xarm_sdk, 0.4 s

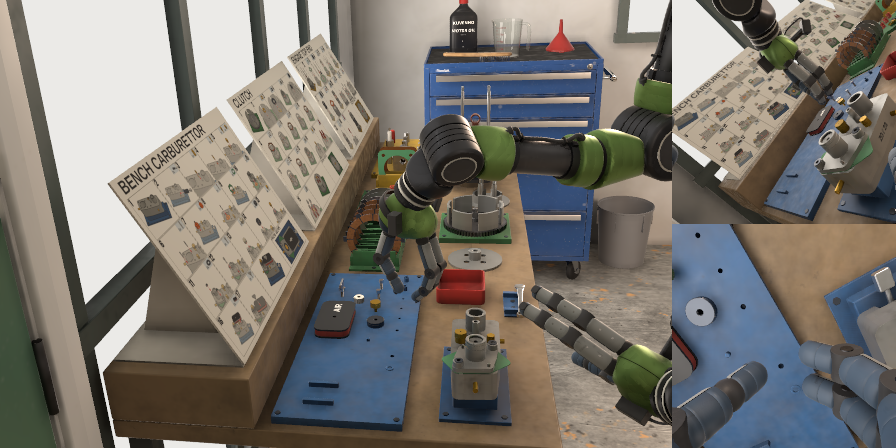R 531 -128 101, 0 0 -100, -82 57 0, 20, tips 0 -19 146, 12 18 147, -12 18 147. L 380 136 163, 56 -83 6, -51 -40 -76, 126, tips 0 75 145, 12 -74 147, -12 -74 147. Base. Camera 622 869 608, 1 -93 -37, -100 1 -6
right.set_servo_cartesian([531.1, -127.6, 101.4, 179.9, 0.0, -124.5])
right.set_gripper_position(135)
right.move_thumb(0.0, -19.1, 146.0)
right.move_index(11.5, 17.7, 146.7)
right.move_middle(-11.5, 18.4, 146.9)
left.set_servo_cartesian([380.1, 136.1, 163.3, -85.6, -39.9, -148.9])
left.set_gripper_position(850)
left.move_thumb(0.0, 75.2, 145.4)
left.move_index(11.5, -74.1, 146.5)
left.move_middle(-11.5, -74.1, 146.5)
base.move(0.0, 0.0, 0.0)

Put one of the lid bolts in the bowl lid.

right.set_servo_cartesian([541.5, -175.4, 91.9, 180.1, 0.0, -118.4])
right.set_gripper_position(117)
right.move_thumb(0.0, -17.4, 145.4)
right.move_index(11.5, 16.7, 146.7)
right.move_middle(-11.5, 16.4, 146.9)
left.set_servo_cartesian([380.2, 136.2, 163.2, -85.6, -40.0, -148.9])
base.move(0.2, 0.0, 0.0)
